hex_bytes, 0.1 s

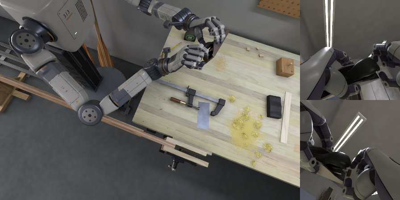R 208 490 299, 94 -11 -31, -6 -98 16, 13, tips 17 27 106, 17 67 108, 6 43 74, -10 40 66, -22 39 59. L 239 498 370, 37 14 -92, -27 96 4, 44, tips 16 -15 125, 24 -74 126, 7 -74 125, -10 -43 55, -22 -42 51. Base. Camera 862, 1 95 30, 100 -1 0

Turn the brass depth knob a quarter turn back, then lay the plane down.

7A98047E9800800800DBB800800800800800800800800800800800800800800800800800800800800800B25800800800800800800800800800800800800800800800800800800
